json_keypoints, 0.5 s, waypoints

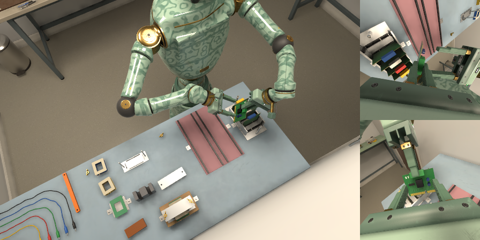R 463 -45 192, 53 70 -48, 79 -61 -2, 64. L 493 5 189, -34 -45 -82, -55 -61 57, 13. Base. Camera 809 -456 1175, -39 16 -91, 50 86 -7
{"right": {"points": [399.0, -129.0, 249.8, 429.4, -19.7, 192.5, 495.7, -71.3, 190.7]}, "left": {"points": [533.6, 59.9, 287.8, 483.7, -4.7, 198.3, 501.8, 15.5, 179.6]}, "base": [0.0, 0.0, 0.000]}

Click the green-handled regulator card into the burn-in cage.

{"right": {"points": [358.4, -225.6, 290.8, 393.1, -138.6, 205.6, 439.1, -204.5, 195.4]}, "left": {"points": [539.9, 44.9, 321.5, 499.7, 11.9, 212.8, 516.5, 20.3, 205.9]}, "base": [0.0, -0.1, 0.000]}
